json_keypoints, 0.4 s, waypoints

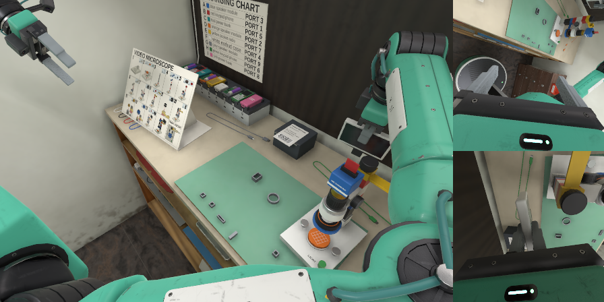R 677 -511 280, 20 4 -98, -97 17 -19, 14. L 405 145 406, 13 -64 -76, -17 -77 62, 110. Camera 132 -470 651, 62 40 -68, 52 -85 -3
{"right": {"points": [652.5, -515.7, 397.0, 692.9, -514.1, 282.8, 660.4, -508.5, 276.3]}, "left": {"points": [389.8, 221.6, 497.0, 393.9, 94.9, 446.6, 416.4, 194.4, 366.0]}}

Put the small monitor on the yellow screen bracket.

{"right": {"points": [573.3, -582.0, 443.9, 609.2, -581.6, 328.9, 591.1, -573.9, 325.1]}, "left": {"points": [389.3, 221.7, 497.0, 393.6, 94.9, 446.6, 416.1, 194.4, 366.0]}}
